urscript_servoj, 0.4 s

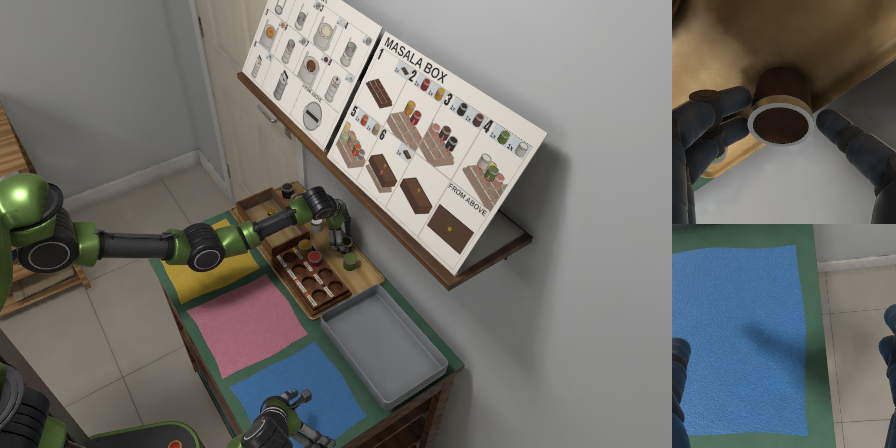R joints 7 18 116 57 -113 82, 598 -162 133, 53 21 -82, 37 -93 0, 126, tips 0 -75 146, 12 74 147, -12 74 147. L joints 16 52 46 -20 -60 -126, 810 432 44, 24 -14 -96, 51 86 0, 44, tips 0 31 145, 12 -30 147, -12 -30 147. Torso joints 509. Base. Camera 554 -700 1343, 14 68 -72, 98 -20 0
servoj([0.1293, 0.3180, 2.0249, 0.9981, -1.9652, 1.4291]) # right
rq_move(0) # right
set_thumb([0.000, -0.075, 0.146]) # right
set_index([0.012, 0.074, 0.147]) # right
set_middle([-0.012, 0.074, 0.147]) # right
servoj([0.2766, 0.9103, 0.8010, -0.3435, -1.0438, -2.2060]) # left
rq_move(166) # left
set_thumb([0.000, 0.031, 0.145]) # left
set_index([0.012, -0.030, 0.147]) # left
set_middle([-0.012, -0.030, 0.147]) # left
set_torso([0.509])
set_base([0.000, 0.000, 0.0000])

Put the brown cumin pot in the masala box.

rq_move(210) # left
set_thumb([0.000, 0.024, 0.144]) # left
set_index([0.012, -0.023, 0.146]) # left
set_middle([-0.012, -0.023, 0.146]) # left
